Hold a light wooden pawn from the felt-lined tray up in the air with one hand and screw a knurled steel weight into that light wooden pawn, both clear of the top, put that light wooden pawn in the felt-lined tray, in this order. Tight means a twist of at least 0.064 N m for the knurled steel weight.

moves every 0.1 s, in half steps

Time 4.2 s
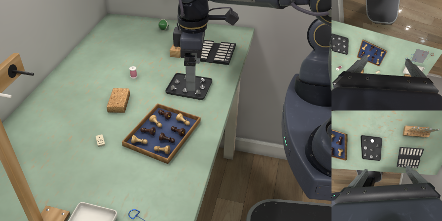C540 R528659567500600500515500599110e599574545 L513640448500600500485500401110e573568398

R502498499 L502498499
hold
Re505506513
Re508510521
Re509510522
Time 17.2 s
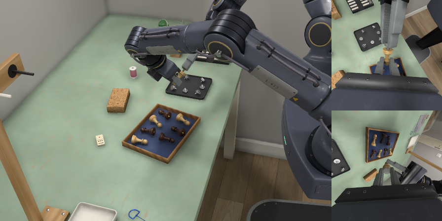C540 R509675510440564452493436423019e596581555 L503685504542584534563500423016e533607436

Re484484470
Re484484470 L504496499
Re483486468
Re483488466
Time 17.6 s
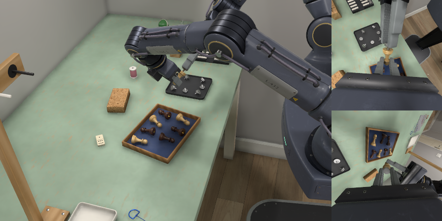C540 R509675510440564452493436423019e594577548 L503684504542584534563500423016e533607436

Re481488467
Re481488467
Re480490465
Re481490462
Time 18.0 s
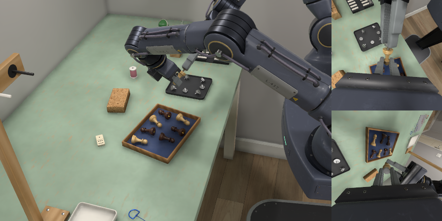C540 R509675510440564452493436423019e591574541 L503684504542584534563500423016e533607436

Re479492461
Re479492461
Re478494459
R499500498487514488500e479496463
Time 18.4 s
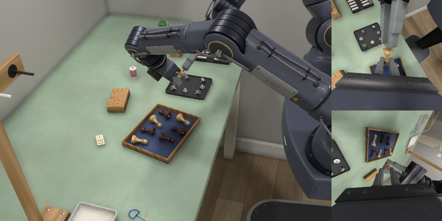C540 R509675510440564452493436423019e588572533 L503684504542584534563500423016e534607436

R499500498462540467500
R499500498440564450500
R501500497432574445500
R501500497429576443500
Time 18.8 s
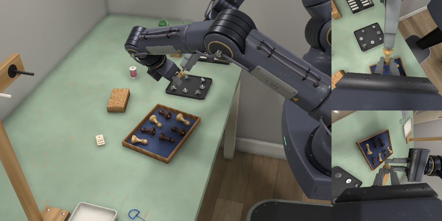C540 R509675510441565451448424462019e586572530 L503684504542584534563500423016e533607436

R500500496429574443500
R500500496429574443500
R500500496429574443500
R500500496429574443500
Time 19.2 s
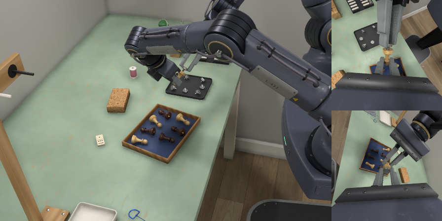C540 R509675510442564450419451533019e586572529 L503684504542584534563500423016e533607436

R501500497429574443500
R499500498429574443500
R499500496429576443500e488502490
R500500496429574443500
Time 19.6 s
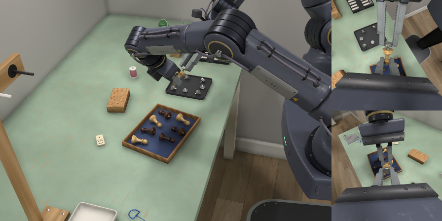C540 R509675510441563450443511581019e585572528 L503684504541584534563500423016e533607436

R500500496429576442500
R501500497429574442500
R501500497430574445500
R501500497430574445500
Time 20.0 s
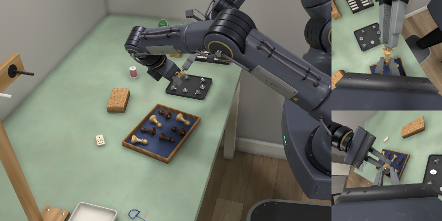C540 R509675510440563450505565576019e584572527 L503684504542584534563500423016e533607436

R501500497429574443500
R501498497429574442500
R501498497429574443500
R501498497436568450500
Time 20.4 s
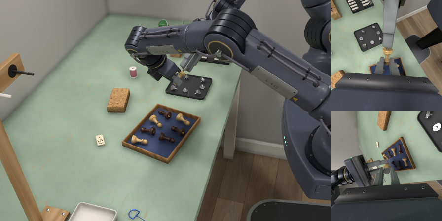C540 R509675510440563451563575520019e584572527 L503684504542584534563500423016e533606436

R502498499446558459500e490500480
R502496499457546471500e485500465 L504498499500500500500
R501496497475528486500
hold
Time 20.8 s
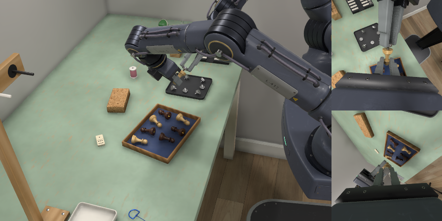C540 R509675510438562452578558475019e583571522 L503684504542584534563500422016e534606436

R500498500
hold
hold
R502498499501502502510
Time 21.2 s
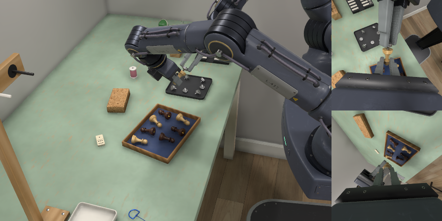C540 R509675510438562452578557474019e583571522 L503684505542584534563500423016e534606436

hold
hold
hold
hold
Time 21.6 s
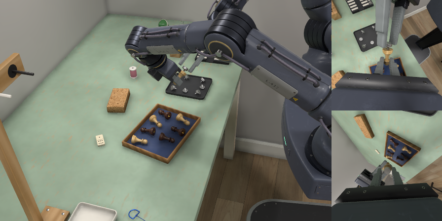C540 R509675510437562452577558473029e583571522 L503684504542584534563500422016e534606436

R501498497
R501498497503498503500
R501498497519482516500
R501498497537462531500
R502500499547450540500
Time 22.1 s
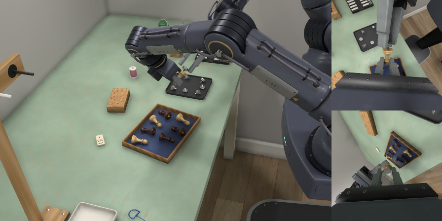C540 R509675510437561452572569491029e583571523 L503684504542584534563500422016e534606436

R502500499547450540500
R503498497532468527500
hold
hold
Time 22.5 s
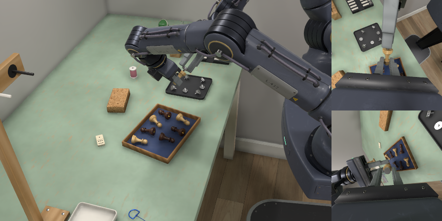C540 R509675510436559451556580524029e582572523 L503684504542584534563500422016e534606436

R502498499500500500500
R502498499503496503500
R502498499528472523500
R503498497556444547500e490504495
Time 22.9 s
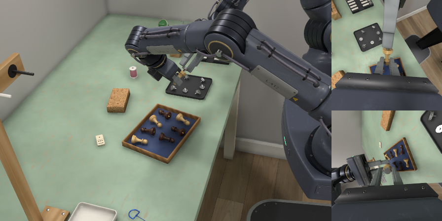C540 R509675510436559450548581535029e582572523 L503684504542584534563500422016e534606436

R503498497570428559500
R503498497572426560500
R504500499575424563500
R504500499577424563500
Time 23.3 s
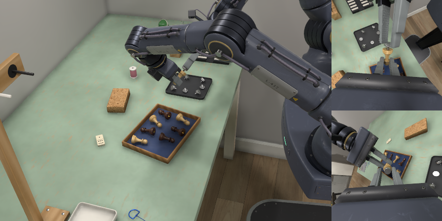C540 R510675509438558447483557581029e581573523 L503684504542584534563500422016e534606436

R504500499577424563500e493502494
R503498497575424563500
R503500497575424563500
R502500499575424563500
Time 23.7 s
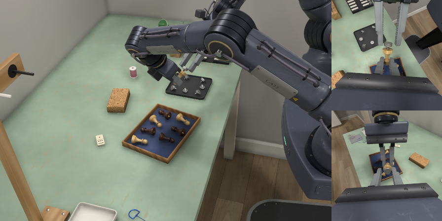C540 R510675509441559445427491568029e580573523 L503684504542584534563500422016e534606436

R503498501575424563500
R502498499577426563500
R502498499575428563500
R501498497575424563500e503498497
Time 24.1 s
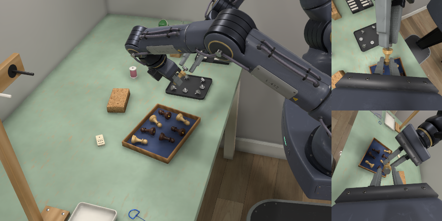C540 R510675510442562447426433502029e582572524 L503684504542584534563500422016e534606436

R502500499575426561500
R502500499578424564500
R502498499576424565500
R502498499575424563500
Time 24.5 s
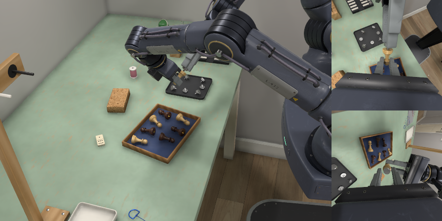C540 R510675510442563449479428434029e583571524 L503684504542584534563500422016e534606436

R502498499575424563500
R501498497575424563500e498500501
R499498498574426564500
R501498497576424565500
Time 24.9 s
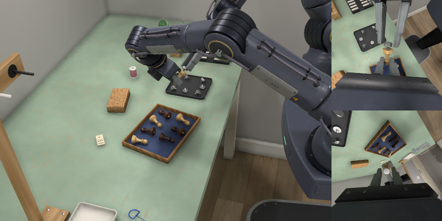C540 R510675510439563451547478414029e584571525 L503684504542584534563500422016e534606436

R502498499575424563500
R504498499572426560500
R506508493547448540500e503512537
R505510492521474516500e520518576
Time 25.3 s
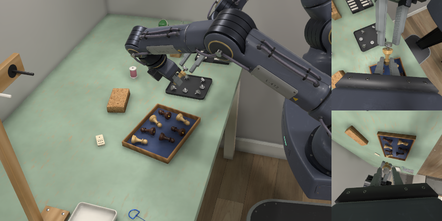C540 R510676509439561450578537450029e584572529 L503684504542584534563500422016e534606436

R500498500510490509500e539520592
R501490502507494508500e539520579
R504494499507494506500e530522568
R501496497507492506500e523524562
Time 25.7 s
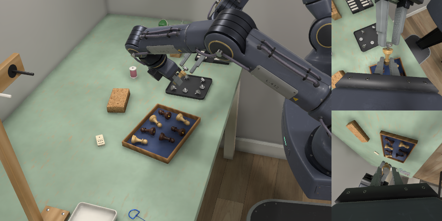C540 R510676510438561450579544457029e592576545 L503684505542584534563500422016e534606436

R499494498507492506500e523526555
R501494497507494506500e519524544
R501496497507494506500e514520536 L501498497
R501498497507494506500e510520531
